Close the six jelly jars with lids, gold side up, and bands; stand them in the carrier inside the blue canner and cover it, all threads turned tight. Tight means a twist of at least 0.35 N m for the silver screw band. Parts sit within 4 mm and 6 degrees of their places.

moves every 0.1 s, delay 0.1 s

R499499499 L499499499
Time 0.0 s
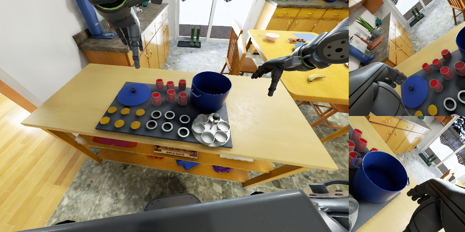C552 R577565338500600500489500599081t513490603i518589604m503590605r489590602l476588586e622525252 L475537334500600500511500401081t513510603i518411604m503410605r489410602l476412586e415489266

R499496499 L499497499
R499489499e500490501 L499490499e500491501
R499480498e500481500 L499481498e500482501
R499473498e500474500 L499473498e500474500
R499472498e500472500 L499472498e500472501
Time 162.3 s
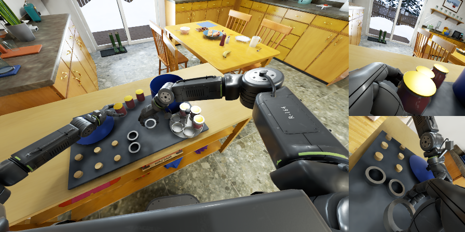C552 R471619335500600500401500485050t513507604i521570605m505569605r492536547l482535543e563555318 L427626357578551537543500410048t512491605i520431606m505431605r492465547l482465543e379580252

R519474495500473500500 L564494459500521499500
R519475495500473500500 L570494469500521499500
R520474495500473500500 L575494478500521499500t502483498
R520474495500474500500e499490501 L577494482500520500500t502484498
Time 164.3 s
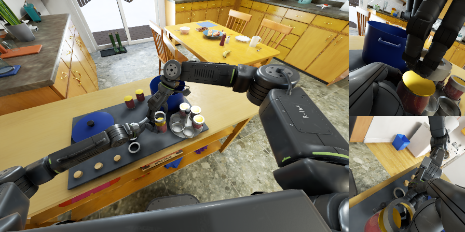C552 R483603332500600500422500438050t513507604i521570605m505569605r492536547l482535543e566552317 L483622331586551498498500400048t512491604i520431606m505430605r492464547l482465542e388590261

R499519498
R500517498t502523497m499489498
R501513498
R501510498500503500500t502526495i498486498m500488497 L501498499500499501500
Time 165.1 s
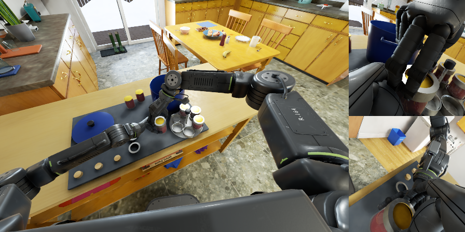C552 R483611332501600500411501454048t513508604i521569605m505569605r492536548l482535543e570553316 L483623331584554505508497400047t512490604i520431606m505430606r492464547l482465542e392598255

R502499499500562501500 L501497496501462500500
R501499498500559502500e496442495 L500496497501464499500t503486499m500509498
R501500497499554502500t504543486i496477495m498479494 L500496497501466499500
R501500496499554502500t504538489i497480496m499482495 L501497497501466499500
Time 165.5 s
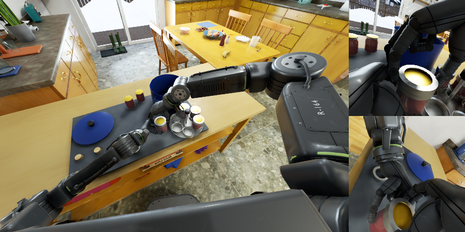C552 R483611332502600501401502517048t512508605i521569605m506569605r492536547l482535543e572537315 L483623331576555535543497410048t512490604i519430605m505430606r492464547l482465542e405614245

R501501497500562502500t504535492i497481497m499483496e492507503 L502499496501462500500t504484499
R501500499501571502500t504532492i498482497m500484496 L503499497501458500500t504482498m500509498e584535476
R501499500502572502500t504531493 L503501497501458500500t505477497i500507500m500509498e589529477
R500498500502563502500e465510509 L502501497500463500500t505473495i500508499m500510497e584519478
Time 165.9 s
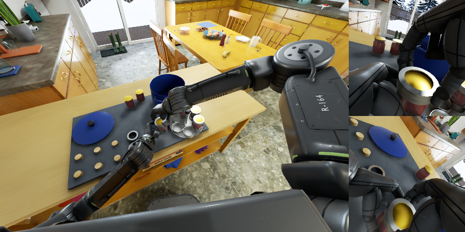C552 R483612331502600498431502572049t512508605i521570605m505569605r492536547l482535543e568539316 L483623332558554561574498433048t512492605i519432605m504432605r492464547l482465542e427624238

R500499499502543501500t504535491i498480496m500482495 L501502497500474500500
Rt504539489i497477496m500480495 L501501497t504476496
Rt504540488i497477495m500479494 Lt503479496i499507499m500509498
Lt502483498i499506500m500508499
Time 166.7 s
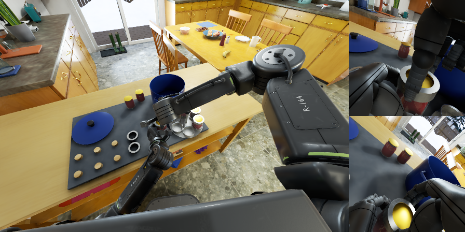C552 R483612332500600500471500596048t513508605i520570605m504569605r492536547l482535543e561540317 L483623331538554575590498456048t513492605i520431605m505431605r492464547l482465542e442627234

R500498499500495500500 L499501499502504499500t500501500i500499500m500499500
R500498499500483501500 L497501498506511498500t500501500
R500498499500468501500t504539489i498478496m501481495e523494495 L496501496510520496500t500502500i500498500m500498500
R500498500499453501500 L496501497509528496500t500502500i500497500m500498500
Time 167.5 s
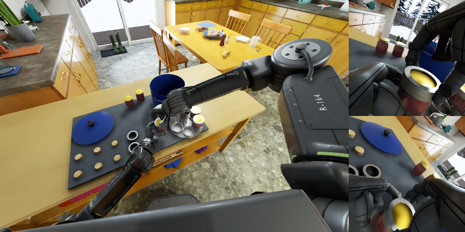C552 R483613331502600498414503551049t513508605i520570605m505569605r492536547l482535543e570534315 L482624331569546556563500422062t513498605i520424605m505424605r492466550l482467545e416621235

R497495503501450503500e507516501 L497498502500530499500r500500502l500500505
R497495502501453503500e513540503 L497498502500528500500r500500502
R498497501500454503500e509553505 L498499502500527500500
R500498499499455502500 L498499502500526500500t500498500i500502500m500503500r500500504
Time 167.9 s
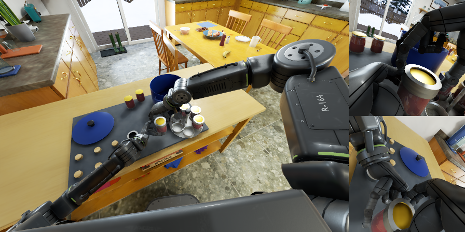C552 R483612332502600499400502503049t513508605i520570605m505569605r492536547l482535543e572541315 L483624331583546532536500407062t513498605i520423605m505424605r492466553l482467550e400610244

R500498498499465502500 L497499502500520500500t500496500i500504500m500505500
R500498497500478502500 Lt500496500i500504500r500500502
R500498498500489501500 Lt500496500i500505500m500505500
R501498498500498500500 L500499499500501500500t500496500i500505500m500504500
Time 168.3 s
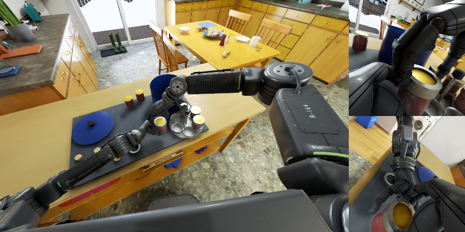C552 R483612332500600499404500473049t513508605i520570605m505569605r492536547l482535543e572550316 L482624331587545518520500402054t513495605i520428605m505429605r492466556l482467550e393602250

R501499499500512500500 L502499498500493500500t500496500
R501499499500527500500e506476497 L502499497500485500500t500496500e520526482
R501499499501540500500t502538489i498479496 L503499495500478500500t501484499i499507500m500507499r500500499l500500499
R502498499501546500500e497450495 L502499495500473500500t503468493i499516498m500516496r500500497l500500498
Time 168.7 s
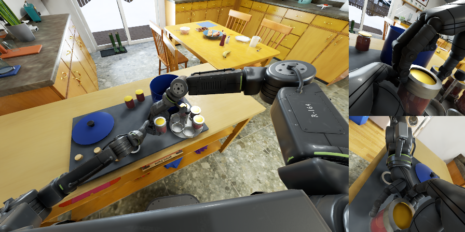C552 R483612332501600499400501493049t513508605i520569605m505569605r492536547l482535543e572544315 L482624331585546527530500405049t512492605i520430606m505430605r492466555l482467550e397607246

R502498497500548500500 L501499495500471500500t504459488i498522496m500521494l501500498
R502499497499550501500 L501499496500469500500t503465490i498521496m500520494l501500498
R501499497499552501500t502537490m500482495 L501499496500468500500t502469492i498519497m500518496r500500498l501500498
R501499499501557502500 L502499496500466500500t502476495i499513498m500513497r500500498e569531473
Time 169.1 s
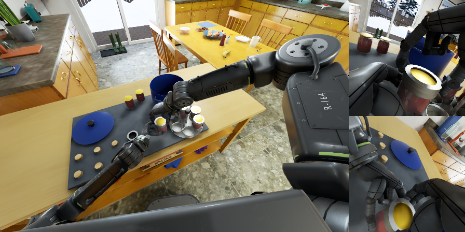C552 R483612332501600498410502543049t511508604i521570605m506569605r492536547l482535543e571535315 L483624331573546551557500418046t512491605i520432605m505432605r492467552l483467547e413619236

R501498500502562502500 L503498496500464500500t502482497i499508499m500509499r500500498l500500498e574526476
R500497500502561502500t504536490m499481495 L503498495501464500500t502486498i500505499m500506499r500500498l500500498e573519481
R500497500502556501500t505536490e469511508 L503498495501467500500t502490500i500503500m500504500
R499498499501540501500 L502499496501476500500t501496500i500502500m500502500l501500500
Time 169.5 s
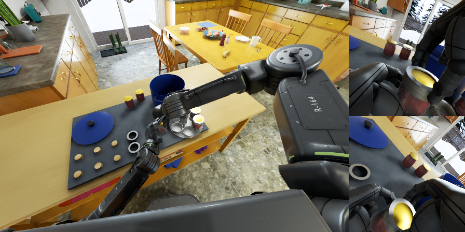C552 R483612332499600499451501587049t511508604i521569605m505569606r492536547l482535543e566540317 L482624331550546574583500444048t511492604i520432605m505432605r492467550l482467545e433626230

R500498499501522500500e483500503 L501499498500487500500t500501500i499501500m500501500r500500501l500500501
R500499499501499500500 L500499499500501500500t500501500i499500500m500500499
R500499500501479500500t505538490 L499499500500513500500t500502500i499499500m500499500
R500499500500460500500e524492494 L498500501500524500500t500502500i500498500m500498500
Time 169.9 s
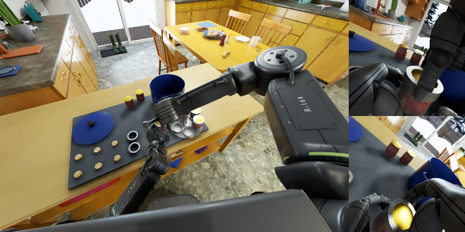C552 R483612332499600500462500592049t512508604i520569605m505569605r492536547l482535543e563541317 L482624331545546577586500450051t511494605i520430605m506431605r492467551l482467546e438627229

R499499500500447500500 L497500501500531499500t500504500i500496500m500496500
R499498500500442500500e518479492 L497500502500534499500t501506500i500493500m500492500r500500502l500500501
R499498499500441501500t503539489i498479496 L496498502500534499500t501504500m500494500l500501502
R499496500500445501500e499471494 L497498502500532500500t501501500i500497500m500497500
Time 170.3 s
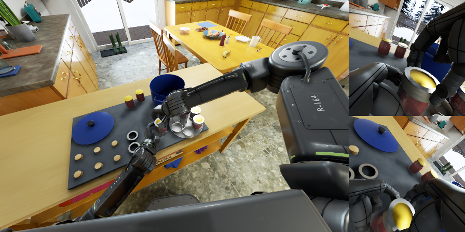C552 R483613332502600498418502557049t513508605i520569605m504568605r492536547l482535543e569535315 L482624331567545558566500425063t512499605i520424606m506424605r492467552l482467547e419622233

R498495501501450502500e504496498 L497498501500530500500r500500502l501501502
R498495502501454503500e511528502 L497499501500528500500
R498496502501455503500 L497499502500527500500l500500501
R499497500500454502500 L498500502500527500500t500499500r499500501
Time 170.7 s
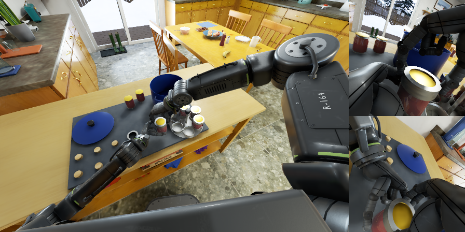C552 R483612332502600499400502510049t513508604i520569605m504568605r492536547l482535543e572538315 L483624331582545536540500408063t512499605i520423606m506423605r492467554l483468549e402612242

R500497498499459502500 L497499502500523500500t500495500i500504500m500505500r499499501l500499501
R500498497499471502500 L496499501500516500500
R500498498500483501500 L497499500500509500500t500495500i500504500m500505500
Lt500496500i500504500m500505500
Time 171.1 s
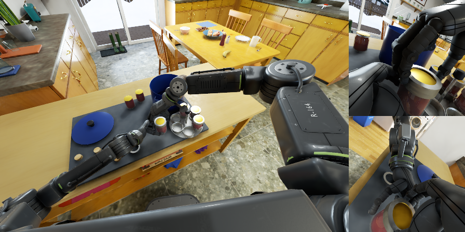C552 R483612332500600499403500474049t513508604i520569605m504568605r492536547l482535543e571549316 L482624331587545518521500402054t512494605i520427606m506428605r491466555l482467550e394603249

Rt502539489 L500499499t500496500i500504500
Li500501500m500502500
Lt501481498i499508499m500509498r500500499l500500499
Lt503465492i499517498m499517496r500500497l500500498
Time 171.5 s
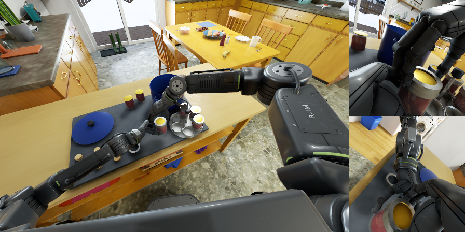C552 R483612332500600499404500472049t513508604i520569605m504569605r492536547l482535543e571549316 L482624331587545517519500402049t513491605i520429605m506430605r491466555l482467550e393602250

Rt502538490m501482495 Lt503458486i498521496m499521493
Lt503464490i499518498m499518495l501500498
Lt502468492m500517496r500500498l501499498
L500499499t501476495i500513498m500513497r500500498
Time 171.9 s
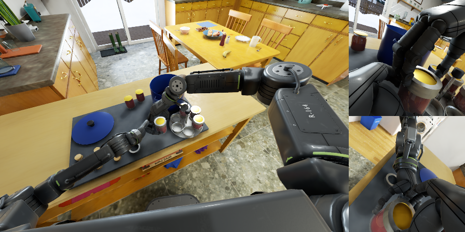C552 R483612332500600499404500472049t512508604i521569605m506569605r492536547l482535543e571549316 L482624331587545517519500402047t513490605i520430605m505431605r491466552l482466547e393602250

Lt500483497i500509499m500510498r500500498l500500498
Lt500488498i500507499m500508499r500500498l500500498
L500500499t500491499i500505500m500506499r500500498
Lt500493500i500504500m500505500r500499498l500500498
Lt499494500i500503500m500504500l500499499
Rt503537490i497480496m500483495 L500499499t499492500i499504500m500505500
Lt500486499i499507500m499507499r500499500
L500499499t501478496i499511499m499511497
R501498498500501500500t503538489i498479496m500482495 Lt501474495i499513499m499513497r500499499
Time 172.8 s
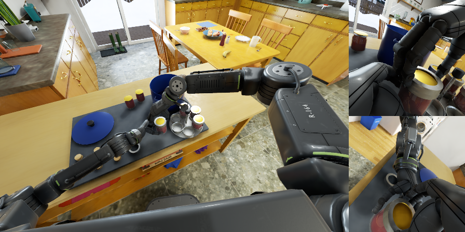C552 R483612332500600499404500472049t512508604i520569605m506569605r492536547l482535543e571549316 L482624331587545517519500402048t513491605i520430605m505431605r492465549l482465544e393602250

R501498498500512500500 L501499498500493500500l500500499
R501499499500526500500e507478497 L501499497500485500500t500478497i499511499m500511498
R501499499500538500500 L502500495500478500500t501482497i500508499m500509498
R502498499500545500500 L502499495500474500500t501486498i500507499m500508498r500499499e541539469
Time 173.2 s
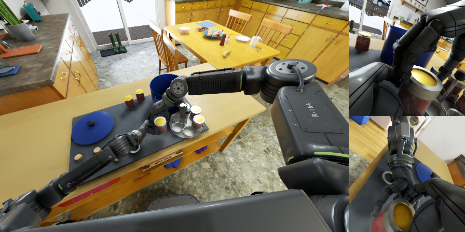C552 R483612332501600499400501492049t512508604i521569605m506569605r492536547l482535543e572544315 L482624331585546526529500404047t512491605i520431606m505431606r492464548l482465543e397607245

R502498498500547501500e490457496 L502499495500472500500t501489499i500505500m500506499
R502499497500549501500t504537490i497480496 L502499496500470500500t501491499
R501499497499551501500 L502499496500469500500t500490499m500507499
R501498498500556502500 L502499496500467500500t501486499i499507500m500508499
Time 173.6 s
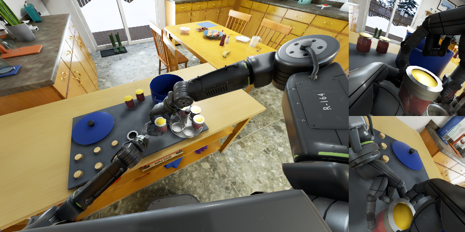C552 R484613332501600499409502540049t511508604i521569605m506569605r492536547l482535543e571535315 L482624331574546550556500417048t511492604i520431606m505432605r492464547l482465543e412619236

R500498500501561502500e488521507 L502498496500464500500t502483498i499506499m500507498e576527474
R500497500502561502500t506537490 L503499496500464500500t503483498e570519484
R500498499502558501500e468510508 L503499496501466500500t503484499i500504499m500506499e559512495
R500498499501544501500 L502499497501474500500t501493500i500502500m500503500e541507501
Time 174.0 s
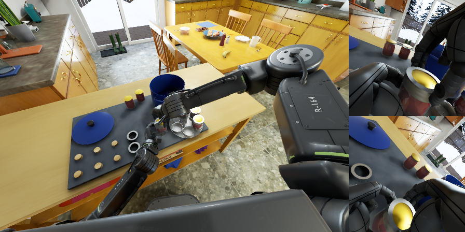C552 R483613332499600499449501586049t512508604i521569605m506569605r492536547l482535543e566540317 L482624331551546573582500443048t511492604i520432605m506432605r492463547l482465543e433626230

Re479499503 Lt500501500i500500501m500500501
R500498499501504500500 L501499499500498500500t500502500i500500501m500499500
R500498499500483499500 L500499500500511500500t500502500i500499500m500499500
R500498499500464499500t504539489i497479496m499482495 L498499501500522500500t500502500i500498500m500498500
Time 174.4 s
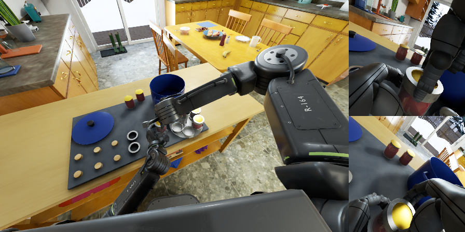C552 R483612332499600500463500593049t514508605i520569605m506569605r492536547l482535543e563540317 L482624331544546577587500451052t511494604i520430606m506430606r492463547l482465543e437626230

R499498500500449499500e526487493 L497499502500530500500t500504500i500497500m500497500e439485512
R499499500500442500500 L497499502500534500500t501505500i500494500m500493500r500500502l501501502
R500499499500441500500 L496499502500534499500t501503500r500502505l501501504
R500498500500444501500 L496499501500533499500t501501500r500503505l501502505
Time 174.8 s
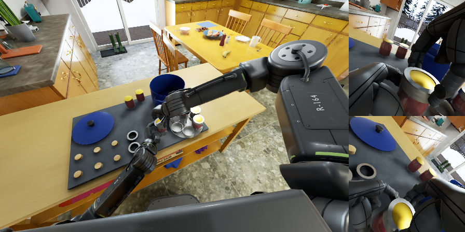C552 R483613332501600498420502560049t514508605i520569605m505568605r492536547l482535543e569536315 L482624331566546560567500426061t512499604i520425606m506424606r492464549l482466545e418622234

R499496501501449502500e501487497 L496498501500530499500r500502505l500501502
R497495503501454503500e510519501 L497498501500528500500t501499500r500500503l500500501
R497495502501457503500t502540488m500482495e515545504 L497499502500526500500r500500503l500500501
R499497500500456502500e511555505 L498500503500526500500
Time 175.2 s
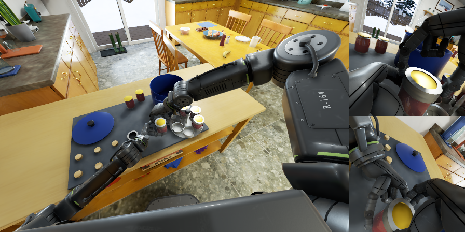C552 R483613332501600500401502513049t514508605i520569605m505568605r492536547l482535543e571536315 L482624331581545537541500409062t512498604i520424606m506423606r492466554l482467547e402612242

R501498499499457502500 L498499503500524500500t500496500i500501499m499503499l500500503
R500498498499467502500 L497499501500518500500t500494500i500506499m499505499
R500498498499479501500 L497498500500511500500i500503500
R500498498500490501500 Lt500495500i500505500m500505500
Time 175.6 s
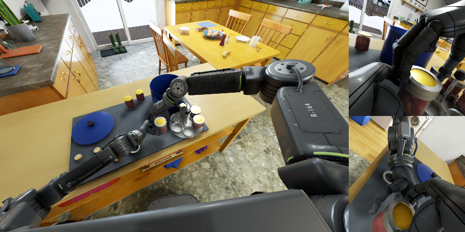C552 R483613332500600499403500475049t513508604i520569605m505568605r492536547l482535543e571549316 L482624331587545519521500402053t513494604i520428605m505427605r492466555l482467550e393602249

R501498498501499500500t503539489 L500499499500501500500t500496500i500504500m500505500
R501498498501514500500e502486499 L501499498500493500500t500488500i500507500m500505500r500500499l500500499
R501499499500528500500 L502500497500484500500t502471495i499514499m500512498r500500498l501500498
R501499499500539500500 L502500496500478500500t504457486i498521496m500519495e532536473
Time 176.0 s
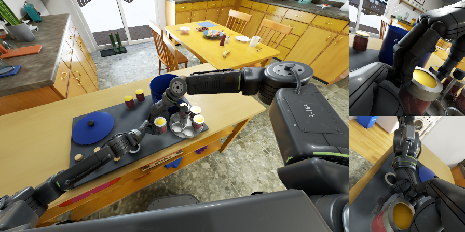C552 R483613332501600499401501483049t513508604i520569605m505568605r492536547l482535543e572546315 L482624331586545522525500403048t512490605i520430605m505430605r492466554l482467549e395604248

R502499499500544500500 L502499495500474500500t504463489i498520497m500518496r500500498l501500498e540538470
R502499497500547500500e495466496 L502499495500472500500t504468491i498519497m500517496r500500498l501500498e546538471
R502499497500551501500t503538490e503496499 L502499496500469500500t503475494i499515498m499513497r500500498e556538470
R501499497500556501500 L502499496500466500500t502483497i499511499m499509498r500500498l500500498e565537470
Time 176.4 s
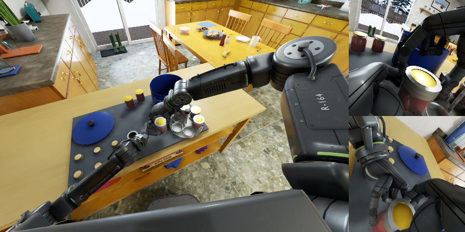C552 R484613332502600499405502530049t512508604i520569605m505569605r492536547l482535543e571535315 L482624331577546544550500413047t512490605i520431605m505431605r492466552l483467547e407616239

R501498500501562502500 L502499496500463500500t502487498i500507499m500506499r500500498l500500498e574533472
R501497500502565502500 L503498496501462500500t503489499i500504500m500503500r500500498e578527476
R500497500502562502500e474515508 L502498496501464500500t503491500i500502500m500501500r500500498l500500498
R500497499502554501500e465502507 L502498496501468500500t503492500i500501500r500499499l500499499
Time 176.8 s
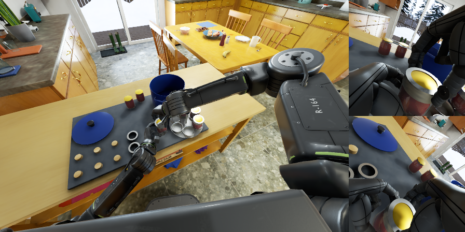C552 R483613332500600499441501581049t512508604i520569605m505569605r492536547l482535543e568542316 L482624331555546570579500438049t512492604i520431605m505431605r492466550l482467545e429625231

R500498499501538501500 L502499497500478500500m500501500
R500498499 Lt503486499i499504500m500503500
Lt503479497i499508499m500507499r499499500
Lt503474496i499511499m500510498r499499499l500499499
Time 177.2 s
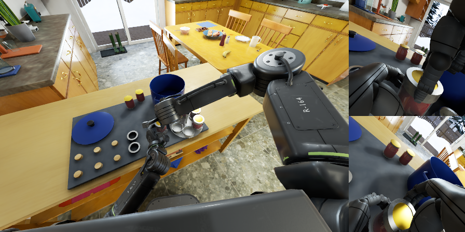C552 R483613332498600500470500595049t512508604i520569605m505569605r492536547l482535543e562542318 L482624330541546579589500454048t512491604i520431605m505430605r492465549l482466545e440627229

Lt503476496
L500499499t503479497i499510499m499509498r500499498
Lt502486499i499507500m499506499
Lt501495500i500502500m500502500r500500501
R500499499500496500500 L500500500500502500500t500501500i500499500m501499500
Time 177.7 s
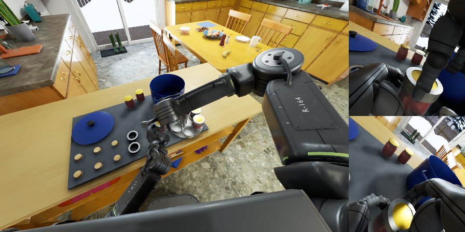C552 R483613332499600500471500596049t512508604i520569605m505569605r492536547l482535543e561542318 L482624330541546579589500454048t512491605i520431606m505431605r492464548l482465543e440627229

R500499499500482500500 L499500500500510500500t500501500i500499500m501498500
R500499499500464500500e523493495 L498500501500521499500t500501500i500498500m500498500
R500499499500445499500 L497499502501532499500t500502500i500498500m500497500
R500499499500433499500e523474491 L496499502501539499500t500505500i500495500m500495500r500501501l500500501
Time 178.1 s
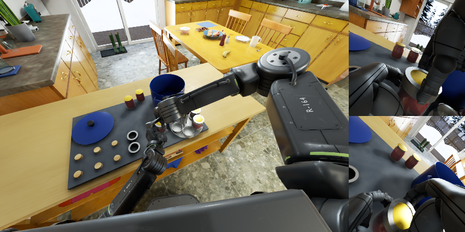C552 R483613332500600499445501584049t512508604i520569605m505569605r492536547l482535543e566541317 L482624331553546571580500440053t512493605i520429605m506428605r491465549l482465544e431626230

R499498499500435501500e508464491 L495499502500538500500t500505500i500495500r500502503l500501503
R499496500500443502500 L495499501500533500500r500501504
R498495502501453503500e494481497 L496498501500528500500t500502500l500502504
R498494503501456502500e508520502 L497498501500527500500r500499503
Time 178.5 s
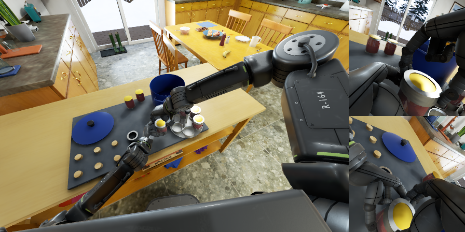C552 R483613331502600498406502533049t512508604i520569605m505569605r492536547l482535543e568530314 L482624331575545548554500416062t512499605i520424605m506424605r492466552l482466547e410618237

R498496503501451502500e518558505 L498499502500530500500r500500502l501501502
R500498501500441501500 L499500503499535500500t500499500r500500502l501500501
R501498499499436502500 L498499504499537500500l501500501
R500497497498436503500 L496498505499536499500m500501500l500500501
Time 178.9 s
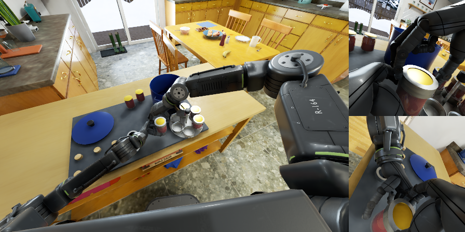C552 R483613333503600500402503479049t512508604i520569605m505569605r492536547l482535543e570547316 L483624331587546519522500402062t512499605i520424605m506424605r492466555l482467549e394604249

R499497496498449503500 L493498504500527499500t500495500i500506500m499507500l500500501
R499497496499467502500e478514504 L492498503500517500500t500489500i500511500m499512500
R500498497500483501500e487505502 L494498502t500489500i500511500m500512500
Lt500489500i500506500m500498500
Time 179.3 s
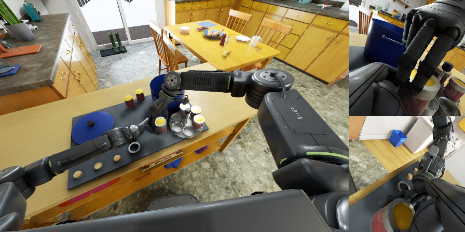C552 R483613331500600499421500439049t513508604i520569605m505569605r492536547l482535543e565555317 L482624331589545498498500400050t512493605i520431606m505431606r492466555l482467550e387588261

R502499499501509500500 L502499497500495500500t501489500i499504500m500504499
R502499500501527500500e518489497 L502499496500485500500t502471494i498512498m500513496r500500498l500500498
R502499500500543500500 L502500495500476500500t505458486i498522495m499524492e525560453
R502498499500551500500 L500499495500470500500t505457485i498524495r500500498l501500498e534564448
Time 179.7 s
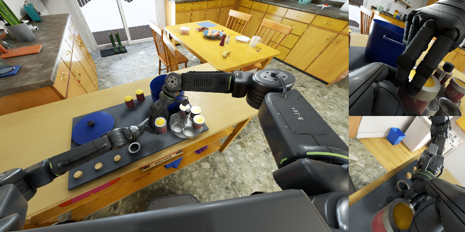C552 R483613332501600499410501456049t513508604i520569605m505569605r492536547l482535543e568552316 L483624331589545506507500400047t512489605i520430605m505430605r492466554l482467548e390595255

R501498498500543501500 L498499496500473500500t505457484i498527494m499527492r500500498l501499498
Lr500500498
R500498499 L497499499501490500500r500500498l500500498
R501498501500506501500t510536491i497480496 L498500500501495500500r500500498l500500498
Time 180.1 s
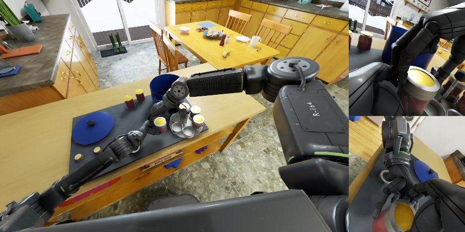C552 R483613332500600499401500490048t505509604i521569605m506570606r492536547l482535543e572545316 L482624331586545525528499404046t511489605i520430606m504430606r492466552l483466546e397607246

Rt513535491
R501498500500502500500t514534492i497481496 Lt506458484m500526491r500500498l500500498
hold
Rt515534492m498481495 L499499498t507459485i497525494m500525492r500499498l500499498
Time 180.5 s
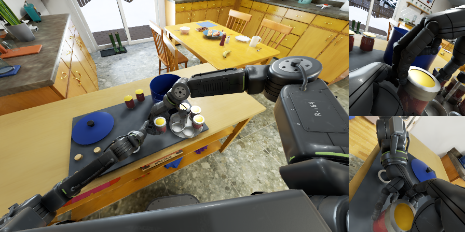C552 R483613332499600499400499491048t506509604i522569605m506570606r492536547l482535543e573545315 L482624331585545526529500404046t511489604i521431606m505430606r492466550l482467544e397608245

R501498500500505500500t515534492 L499499498500496500500
R501498500500510500500t515534492m498482496 L500499498500493500500
R501498500500511500500t515534492 L500499498500492500500
R502498500500509499500t516534491i495481496 Lr500499499l500499500
